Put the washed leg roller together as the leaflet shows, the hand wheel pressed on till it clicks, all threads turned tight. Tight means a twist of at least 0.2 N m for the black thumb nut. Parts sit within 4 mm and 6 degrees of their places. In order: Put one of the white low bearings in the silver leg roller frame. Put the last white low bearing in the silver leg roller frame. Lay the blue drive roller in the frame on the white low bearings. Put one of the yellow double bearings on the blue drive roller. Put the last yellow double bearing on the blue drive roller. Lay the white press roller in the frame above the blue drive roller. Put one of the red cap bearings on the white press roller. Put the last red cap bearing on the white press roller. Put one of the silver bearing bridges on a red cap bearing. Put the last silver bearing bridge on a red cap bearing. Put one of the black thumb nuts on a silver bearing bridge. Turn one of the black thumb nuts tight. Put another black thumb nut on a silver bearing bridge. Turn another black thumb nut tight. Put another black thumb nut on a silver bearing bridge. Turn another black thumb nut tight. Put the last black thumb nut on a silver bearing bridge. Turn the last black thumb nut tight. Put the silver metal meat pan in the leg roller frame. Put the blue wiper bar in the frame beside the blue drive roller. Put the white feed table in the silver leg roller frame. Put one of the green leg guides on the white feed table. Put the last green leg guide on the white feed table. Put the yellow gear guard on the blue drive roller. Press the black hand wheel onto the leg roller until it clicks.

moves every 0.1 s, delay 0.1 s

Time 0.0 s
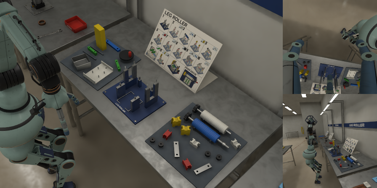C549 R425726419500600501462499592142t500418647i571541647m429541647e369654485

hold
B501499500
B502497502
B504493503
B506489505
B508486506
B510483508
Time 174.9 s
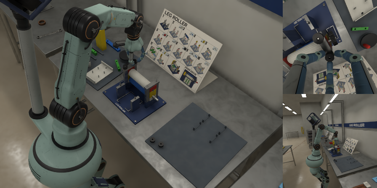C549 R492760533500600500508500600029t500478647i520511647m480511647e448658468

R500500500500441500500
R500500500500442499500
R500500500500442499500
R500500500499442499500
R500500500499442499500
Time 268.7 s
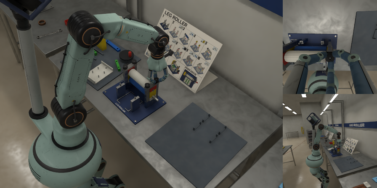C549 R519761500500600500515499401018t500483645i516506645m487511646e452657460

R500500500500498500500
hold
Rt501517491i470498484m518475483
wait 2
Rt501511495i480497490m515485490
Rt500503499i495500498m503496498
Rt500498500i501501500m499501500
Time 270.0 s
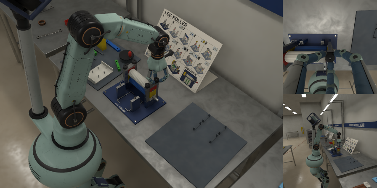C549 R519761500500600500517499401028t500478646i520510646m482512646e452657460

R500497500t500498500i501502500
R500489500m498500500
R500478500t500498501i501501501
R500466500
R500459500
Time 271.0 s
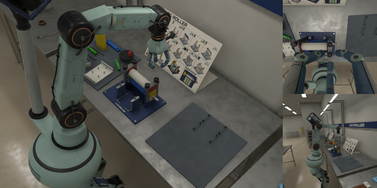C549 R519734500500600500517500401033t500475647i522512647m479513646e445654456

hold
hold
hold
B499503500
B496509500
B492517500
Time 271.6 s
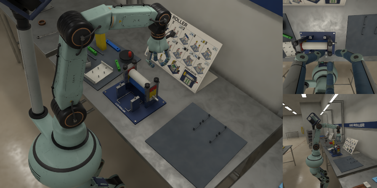C549 R518734500500600500517500401033t500475647i522512647m479513646e443654457

B488524501
B486529501
B485530501
B486529500
B487527500
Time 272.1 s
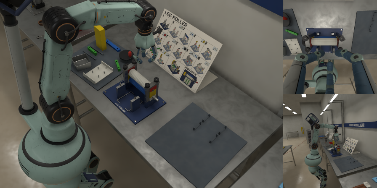C549 R502734508500600500517500401033t500475647i522512647m479513646e428654463

B489522501
B493515501
B497508500
hold
hold
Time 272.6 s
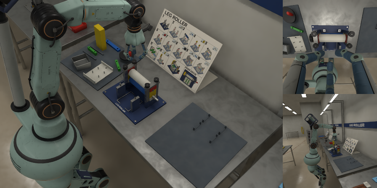C549 R494734511500600499517499401033t500475647i522512647m479513646e421654467

hold
hold
hold
hold
hold
R495500504500496500500
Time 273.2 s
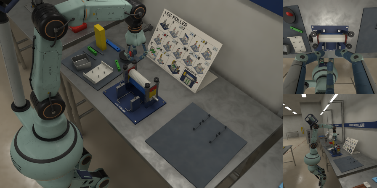C549 R495734511500600500517500401033t500475647i522512647m479513646e421654467

R487501509499492500500t500494500i505503500m495503500
R476509517499484500500t500483500i515509500m485508500
R465517525499477500500t500472500i524515500m475514500
R459523531499473499500t500466500i530518500m469517500
R456526533499471499500t500472499i526515499m474515499
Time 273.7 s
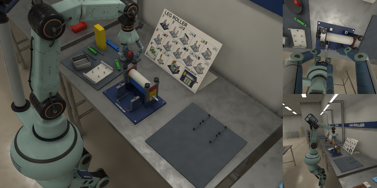C549 R482739520501600498544497410076t500453647i539523648m461523647e417654466

R455527533499470499500m484509499
R454527533499470499500
R455527532499470500500t500498500
R455528533500470500500
R456528533500471499500
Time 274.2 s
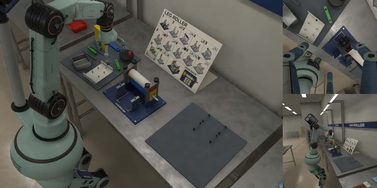C549 R457754539506600496586493449123t500430646i560535646m440535646e417655472

R456529532500471499500
R455529533500470499500
R455529532501470499500
R456529532501471499500
R456530532501471499500
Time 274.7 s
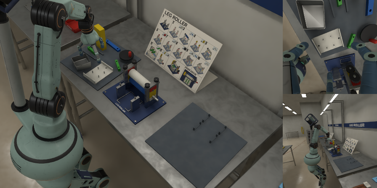C549 R433770556510599500599490504123t500430647i560535646m440535646e416659487

R459529531501473500500
R464526527501476500500
R475520518501483500500
R486515510501490500500
R495508505
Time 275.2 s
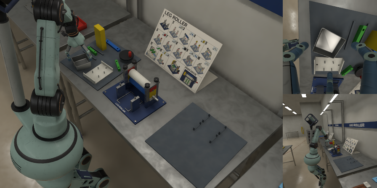C549 R415783570511599504589488544123t500430647i560535646m440535646e412665500

hold
hold
hold
hold
R502507502
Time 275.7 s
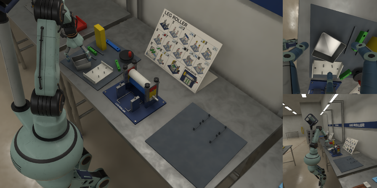C549 R414785571510599505588488545123t500430647i560535646m440535646e411665501

R503515503
R502520502
R500521501
R500516500
R500511500
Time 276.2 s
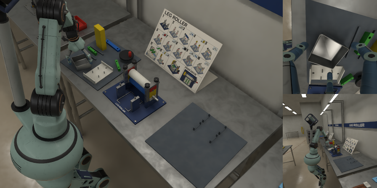C549 R415793571510599505588488545123t500430647i560535646m440535646e412669507

R500506500
hold
hold
Rt500508500i494497500m506497500
Rt500514500i489494500m511494500
Ri489494500m511494500
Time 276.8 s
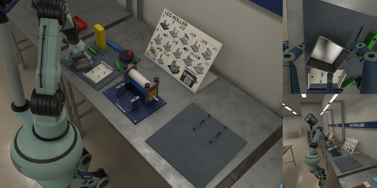C549 R415795572510599505588488545115t500435647i557533646m443533646e412670508

Ri490494500m510494500
Rt500499500i499499500m501499500
Rt500496501i494497501m506496501
Rt500501501i488494500m512493500
Rt500506501i483491500m517491500
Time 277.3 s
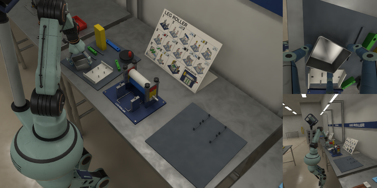C549 R415795572510599505588488545102t500440647i551529647m449529647e412670508

hold
hold
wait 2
R501488498
R504476496
R513465487500499500500i484494499
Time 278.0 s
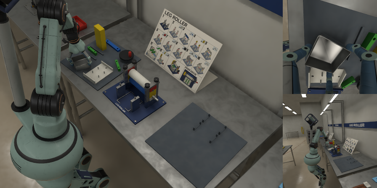C549 R415792571510599505588488545099t500441648i550526647m449526647e412668504

R523458477500498500500i484495499m516495499
R530457471500497500500
R534460467500497500500
R537463464499497500500
R538466463499497499500
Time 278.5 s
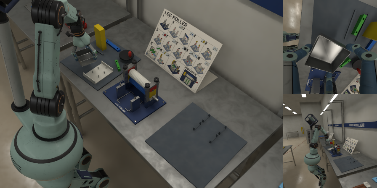C549 R429770557510599507586488549099t500441648i550526647m450526647e415656479

R539468462499497499500
R540470461499496500500
R541472460499496500500
R541474459499497499500
R543477458499497499500i483495499
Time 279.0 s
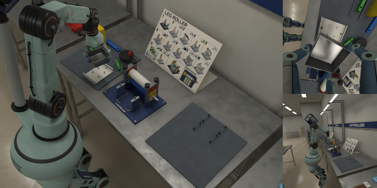C549 R451754535509599508583488555099t500441648i550526647m450526647e410652459

R543481458499496499500
R544487458498496499500
R545493457498496500500
R544504459499497500500
R540515462499497499500
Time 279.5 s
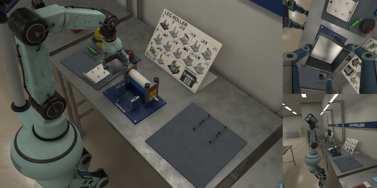C549 R474747512508599508578489561099t500441648i550527647m449526647e407651458

R530529471
R521538481499498499500
R512536490
R505527496499500499500
R500514499i483495499
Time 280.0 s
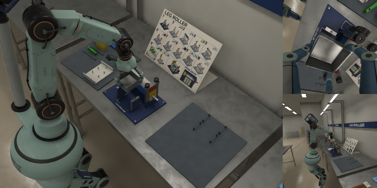C549 R486763501508599508576489564099t500441648i550527647m449526647e416653464

hold
R500500500m517495499
Ri483496499
hold
hold
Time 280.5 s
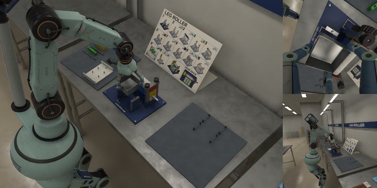C549 R487765501508599507576489564100t500441648i550527647m449526647e417653464

R500509499501500500500
R501519499502500501500
R501526500m517496499
R501532501
R500535501
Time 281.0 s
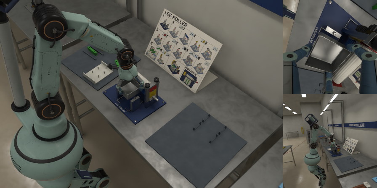C549 R487777500507599509577489563100t500441648i550527647m449527647e424655467

R500535500
R500531500
R500523500
R499513500
hold
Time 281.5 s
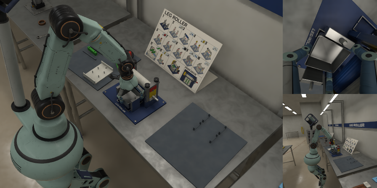C549 R487791501508599509577488563100t500441648i550527647m449527647e434659473

hold
hold
R500501499
R500502499
R500503499
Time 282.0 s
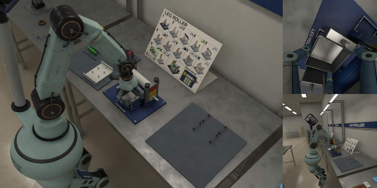C549 R487792500508599509576488563100t500441648i550527647m449527647e434660473

R499504500
R500506500
R500508500
R500505500
hold
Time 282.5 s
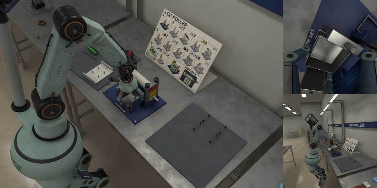C549 R486795500508599509577488563100t500441648i550527647m450527646e436661474

hold
R500495500
R500490500
R500492500
hold
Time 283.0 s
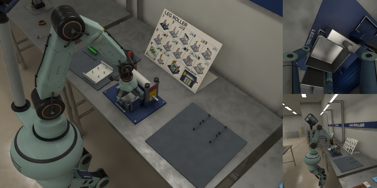C549 R486792500508599509577488563099t500441648i550527647m450527646e434660473

hold
hold
R500499500500499501500
R500498500
R500498499501500501500
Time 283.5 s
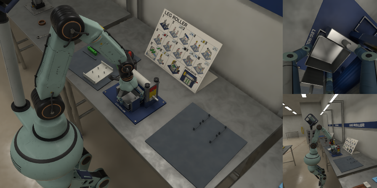C549 R486792500507599509576489564099t500441648i550527647m450527646e434660473

R500498499501500502500i482496499
hold
Rm518495500
R500500500
hold
Ri483495499m518495499
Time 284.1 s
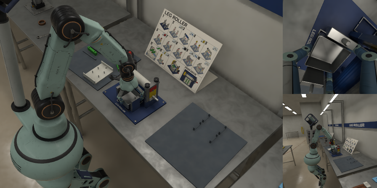C549 R486791500505599510576490564100t500441648i550528647m449527647e435660472

hold
R500500500500500499500
hold
R500500500499500499500
hold
R499501500
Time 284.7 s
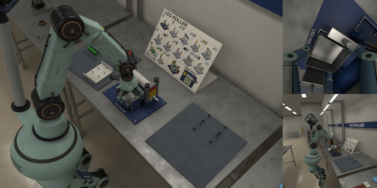C549 R487792500507599509576489564100t500441648i550528647m449527647e434660473

R499503500500500499500
R500505501
R500506501
R500507500
hold
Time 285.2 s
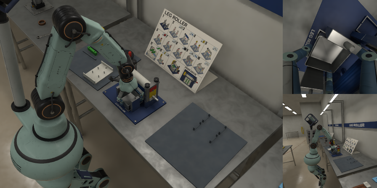C549 R486795500508599509576488564099t500441648i550528647m449527647e436661474

hold
hold
R500496500t500504500
R500491500
R500492500m518496499
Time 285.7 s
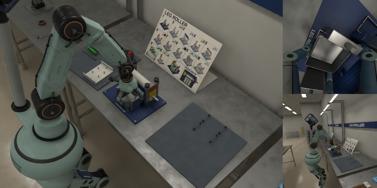C549 R486793500507599509576489564100t500441648i550528647m450527647e435660473

hold
hold
hold
R500499500
R500498499500500501500
R501498499
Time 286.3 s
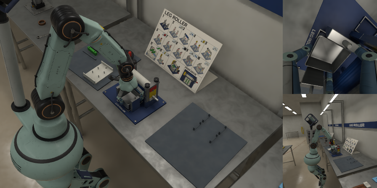C549 R486792500507599509576489564100t500441648i550528647m450528647e434660473

R501498499500501501500
hold
hold
hold
R500501500
R499502501
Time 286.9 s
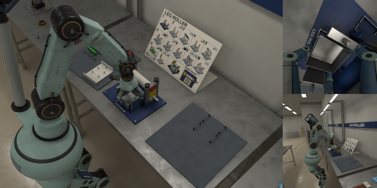C549 R487792500506599509577490563100t500441648i550528647m450528647e435660473

R499503501
R500505500
R500506500
R500506500
R500504500i482496500
